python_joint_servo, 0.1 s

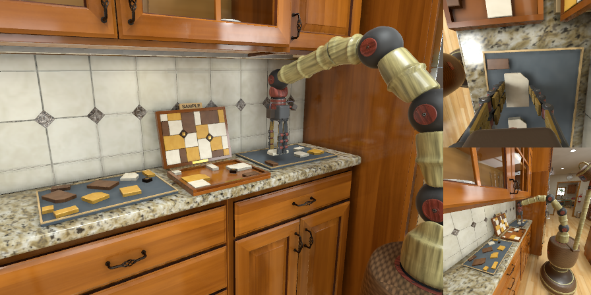R joints 20 14 20 73 0 72 -88, 618 -216 63, 1 0 -100, 93 -37 1, 54. Torso joints 28. Base. Camera 39 847 351, 62 -75 -23, -77 -63 -2
arm.servo_j([0.353, 0.237, 0.351, 1.279, -0.001, 1.262, -1.541])
arm.gripper.move(0.054)
torso.move(0.028)
base.move(0.000, 0.000, 0.000)

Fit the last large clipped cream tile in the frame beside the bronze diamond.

arm.servo_j([0.305, 0.209, 0.358, 1.308, 0.005, 1.262, -1.323])
arm.gripper.move(0.049)
